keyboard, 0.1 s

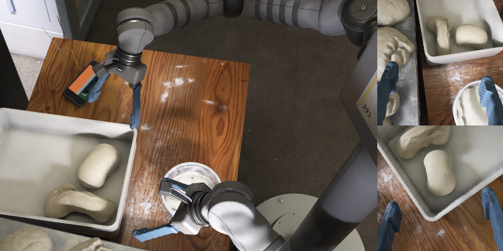R -136 1131 712, -24 90 -36, -83 0 55, 124. L -17 1071 417, -58 77 28, 44 0 90, 124. Camera 1328, 5 86 51, 100 -5 0

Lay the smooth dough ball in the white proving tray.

esc
